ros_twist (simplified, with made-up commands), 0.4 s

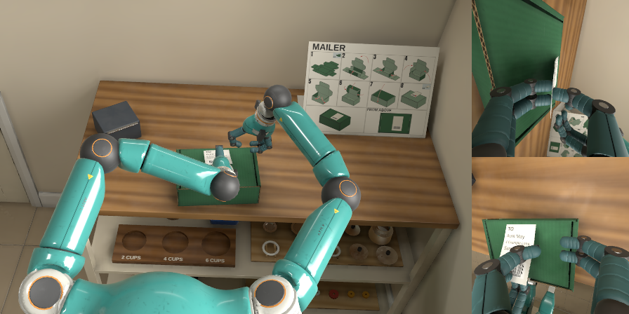R 651 -169 122, 13 31 -94, 14 -95 -29, 26, tips 0 -22 129, 12 21 131, -12 21 131. L 583 -96 121, 82 9 -57, 57 7 82, 0, tips 0 9 129, 12 -4 130, -12 -4 130. Base. Camera -403 -124 1234, 67 -1 -74, 3 -100 4

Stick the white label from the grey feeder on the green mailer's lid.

right_twist: {linear: {x: -0.004, y: 0.181, z: -0.013}, angular: {x: -0.18, y: 0.25, z: -0.02}}
right_gripper: {position: 0.026}
right_thumb: {thumb_x: 0.000, thumb_y: 0.000, thumb_z: 0.000}
right_index: {index_x: 0.000, index_y: 0.000, index_z: 0.000}
right_middle: {middle_x: 0.000, middle_y: 0.000, middle_z: 0.000}
left_twist: {linear: {x: -0.009, y: -0.002, z: -0.017}, angular: {x: 0.00, y: 0.00, z: 0.00}}
left_gripper: {position: 0.000}
left_thumb: {thumb_x: 0.000, thumb_y: 0.000, thumb_z: 0.000}
left_index: {index_x: 0.000, index_y: 0.000, index_z: 0.000}
left_middle: {middle_x: 0.000, middle_y: 0.000, middle_z: 0.000}
cmd_vel: {linear: {x: 0.000, y: 0.000}, angular: {z: 0.000}}
